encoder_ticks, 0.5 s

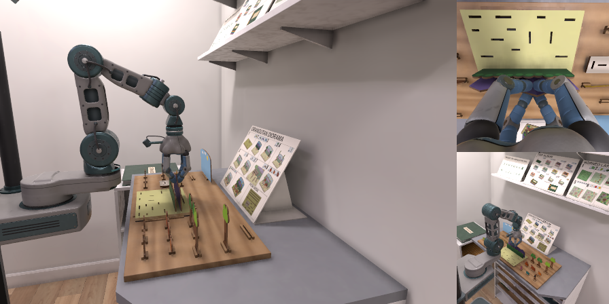R joints 8 -1 -12 136 -1 55 -42, 465 -50 104, 1 0 -100, 81 58 1, 7, tips 0 -14 156, 14 0 157, 0 12 157, -12 0 157. Torso joints 571. Base. Camera 200 -1030 410, 42 88 -20, 90 -43 1
2135,2042,1916,3594,2042,2676,1567,7,0,-14,156,14,0,157,0,12,157,-12,0,157,571,0,0,2048

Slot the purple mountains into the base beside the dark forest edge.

2135,2042,1917,3595,2042,2675,1567,21,0,-20,157,21,0,157,0,21,157,-20,0,157,571,0,0,2048
